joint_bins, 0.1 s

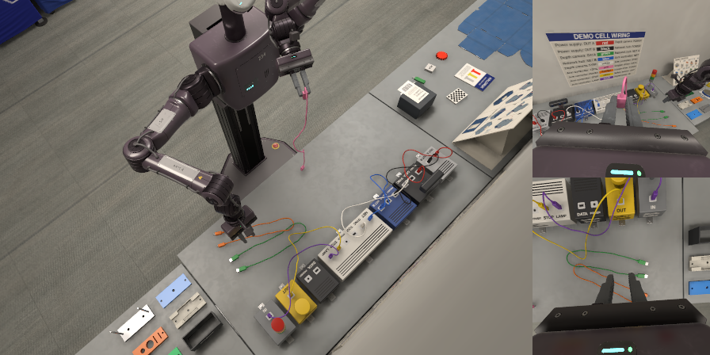R joints 111 73 -111 98 -76 0 -65, 514 -409 212, 25 0 -97, 0 -100 0, 26. L joints 148 36 -83 140 -74 -5 2, 390 -5 526, 83 -38 -41, -42 -91 0, 15. Torso joints 760. Base. Camera 946 -539 1438, -40 24 -88, 67 74 -10

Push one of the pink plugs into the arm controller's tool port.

128 128 128 128 128 128 128 60 124 115 112 130 130 108 140 0 128 128 128 128
